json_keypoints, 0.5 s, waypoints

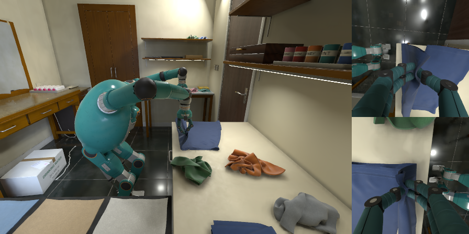R 494 -213 913, -1 0 -100, -100 -6 1, 0, tips 0 -16 144, 12 -3 144, -12 -2 145. L 503 170 1001, -1 1 -100, 100 3 -1, 0, tips 0 18 143, 12 2 145, -12 2 145. Base. Camera 409 -1099 1347, 4 93 -36, 100 -3 1
{"right": {"points": [494.6, -212.9, 1033.3, 503.9, -212.0, 913.3, 484.0, -213.3, 913.4], "thumb": [0.0, -15.6, 143.6], "index": [11.5, -2.8, 143.8], "middle": [-11.5, -2.3, 144.9]}, "left": {"points": [503.9, 168.6, 1121.5, 512.8, 170.1, 1001.4, 492.8, 169.5, 1001.6], "thumb": [0.0, 17.5, 143.3], "index": [11.5, 2.2, 144.6], "middle": [-11.5, 1.7, 144.8]}, "base": [0.0, 0.0, 0.000]}

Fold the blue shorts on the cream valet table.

{"right": {"points": [495.4, -213.0, 1033.1, 504.6, -212.0, 913.1, 484.6, -213.3, 913.2], "thumb": [0.0, 8.7, 130.4], "index": [11.5, -18.9, 134.1], "middle": [-11.5, -21.0, 133.6]}, "left": {"points": [504.2, 169.5, 1121.2, 513.5, 170.9, 1001.1, 493.5, 170.3, 1001.3], "thumb": [0.0, -6.0, 131.0], "index": [11.5, 19.8, 134.3], "middle": [-11.5, 19.9, 133.7]}, "base": [107.5, -0.2, -0.002]}
